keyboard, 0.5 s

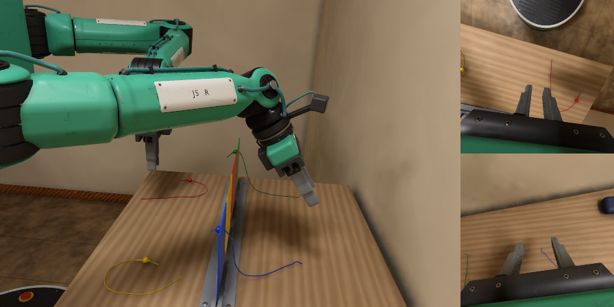R 157 299 559, 55 83 -6, -10 -1 -100, 50. L -171 344 755, 0 100 0, 1 0 100, 20. Camera 465, 2 38 92, 100 -4 0

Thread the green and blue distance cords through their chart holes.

L> a17 f85 w35 q9
